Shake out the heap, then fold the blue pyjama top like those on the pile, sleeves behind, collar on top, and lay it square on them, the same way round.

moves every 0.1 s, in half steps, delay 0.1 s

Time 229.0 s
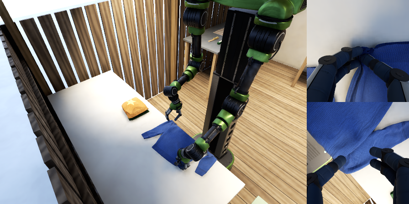C541 R520756492475595479404473489040t500471645i512528647m488528647e572688568 L531779409498600496435502576000t500513644i512499647m488498645e604685446

R461492453496538489500
R462496455496538489500
R464498455497538488500
R464502455499540488500
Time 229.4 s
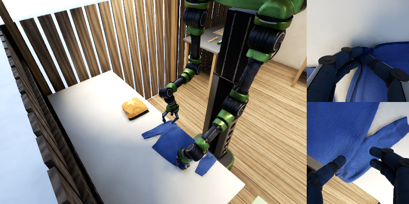C541 R514755485477595481403479510040t500471645i512528647m488528647e567689561 L531779409498600496435502576000t500513644i512499647m488498645e604685446

R463504453501540487500
R463506451501540487500
R462510449501538487500
R462512447502538489500
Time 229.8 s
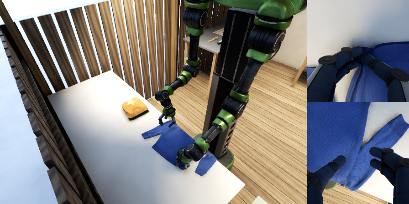C541 R508756478480597486406485531040t500471645i512528647m488528647e561690554 L531779409498600496435502576000t500513644i512499647m488498645e604685446

R460516445502538489500
R459520443502538489500
R459522441501540487500
R459524441501540487500
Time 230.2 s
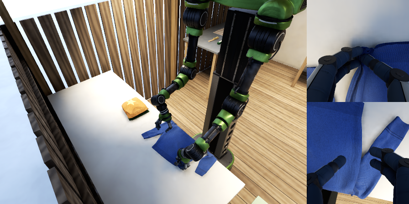C541 R502758469484598491413490549040t500471645i512528647m488528647e554689546 L531779409498600496435502576000t500513644i512499647m488498645e604685447

R458528439500540490500
R458530439500538490500
R459530441500536490500
R462528445502532489500
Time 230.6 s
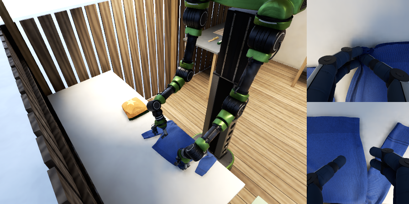C541 R495763460488599495425495566040t500471645i512528647m488528647e546687537 L531779409498600496435502576000t500513644i512499647m488498645e604685447

R468526454502528491500
R476520464501522494500
R487512478
R494504489
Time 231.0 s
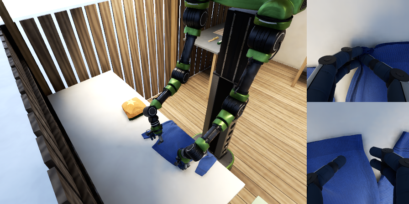C541 R490767452493600497437498577040t500471645i512528647m488528647e538683528 L531779409498600496435501576000t500513644i512499647m488498645e604685447

hold
hold
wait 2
R500504500
R500510500
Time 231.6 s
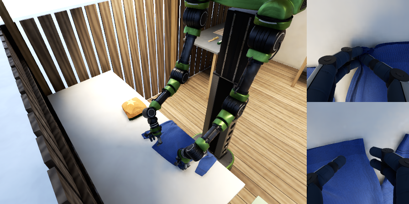C541 R489768451494600497439499579040t500471645i512528647m488528647e536683527 L531779409498600496435501576000t500513644i512499647m488498645e604685447

R500520498500498500500
R498526498502496500500
R497532497502494498500
R497536497502494498500
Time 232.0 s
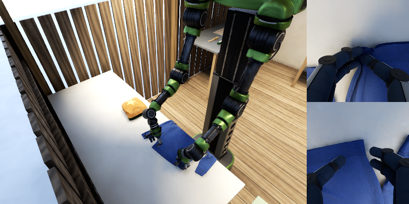C541 R489770450494600497439498579040t500471645i512528647m488528647e535682525 L531779409498600496435501576000t500513644i512499647m488498645e604685447

R500536498502494498500
R500534500
R500528502500496500500
R502522502
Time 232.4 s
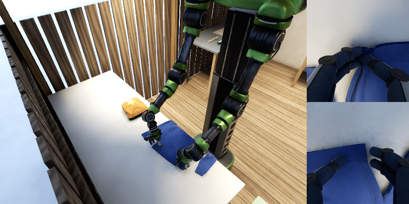C541 R488776450495600498436498577040t500471645i512528647m488528647e531679521 L531779409498600496435501576000t500513644i512499647m488498645e604685447

hold
hold
hold
hold
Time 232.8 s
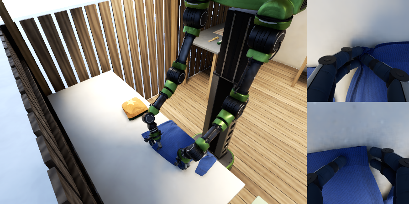C541 R488779450495600498435499576039t500472645i512528647m488528647e529678519 L531779409498600496435501576000t500513644i512499647m488498645e604685447

Rt500503501i500496500m500495500
Rt500504501i500495500m500494500
Rt500504500i500495500
R501504504t500505500i500495500m500494500
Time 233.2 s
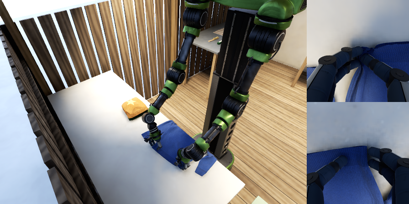C541 R488778449495600497435499576034t500474646i512525647m488524647e529677519 L531779409498600496435501576000t500513644i512499647m488498645e604685447

Rt500506500i500495500m500494500
Ri500495500m500494500
Rt500505500i500495500m500494500
Rt500505500i500495500m500494500
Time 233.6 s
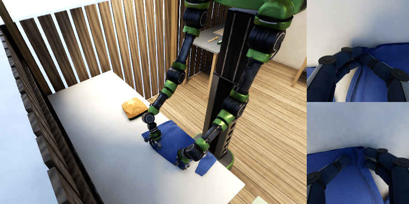C541 R488778449495600497435499576023t500478646i512519647m488518647e529677519 L531779409498600496435501576000t500513644i512499647m488498645e604685447

Rt500505500i500495500m500494500
Rt500505500i500495500m500494500
Rt500505500i500495500m500494500
Rt500500499i500495500m500494500
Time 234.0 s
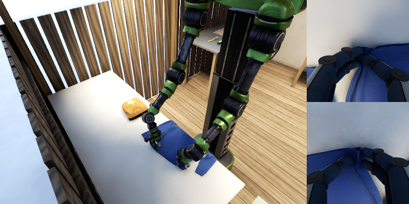C541 R488778449495600497435499576013t500482646i512513647m488511647e529677519 L531779409498600496435501576000t500513644i512499647m488498645e604685447

Rt500499500i500495500m500494500
Ri500494500m500493499
Ri500494499m500493499
Ri500494499
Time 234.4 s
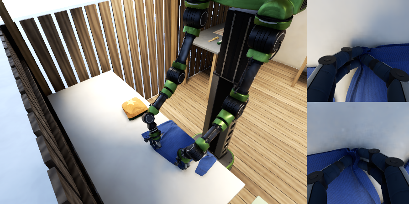C541 R488778449495600497435499576007t500482645i512508647m488505647e529677519 L531779409498600496435502576000t500513644i512499647m488498645e604685447

Ri500495500
Ri500495500
Rt500504499i500498499m500496499
Rt500514495i500491495m500489495
